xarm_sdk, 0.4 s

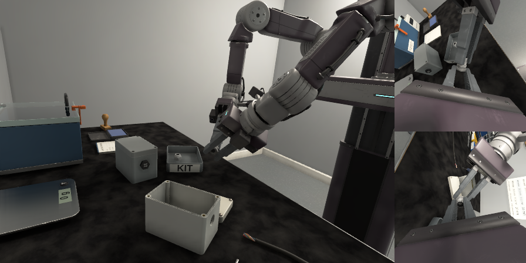R 540 -136 967, 66 60 -45, 35 29 89, 19. L 564 -111 953, 15 -69 -70, -74 39 -55, 25. Camera 907 354 1176, -51 -82 -28, -86 51 6
right.set_servo_cartesian([539.5, -136.3, 967.3, 117.0, -1.3, 131.7])
right.set_gripper_position(148)
left.set_servo_cartesian([564.0, -111.0, 953.5, -142.2, -27.1, -137.5])
left.set_gripper_position(191)

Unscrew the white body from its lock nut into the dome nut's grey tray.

right.set_servo_cartesian([538.5, -137.2, 967.3, 131.3, 46.6, 164.7])
right.set_gripper_position(0)
left.set_servo_cartesian([564.2, -111.1, 953.6, -142.1, -27.1, -137.4])
left.set_gripper_position(3)
